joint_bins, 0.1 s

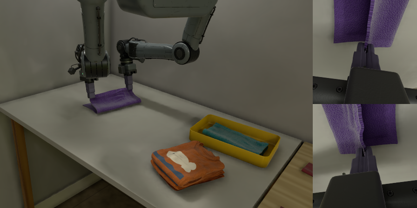R joints 7 -4 -16 80 4 -100 -81, 412 -124 71, -21 -2 -98, 97 6 -21, 3. L joints 6 -5 -20 81 16 -99 -81, 400 94 70, -21 -1 -98, -97 -6 21, 4. Torso joints 608. Base. Camera -808 628 612, 73 -56 -40, -59 -81 6

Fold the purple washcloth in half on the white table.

138 125 132 109 127 131 126 0 138 124 134 109 126 131 127 18 128 128 128 128
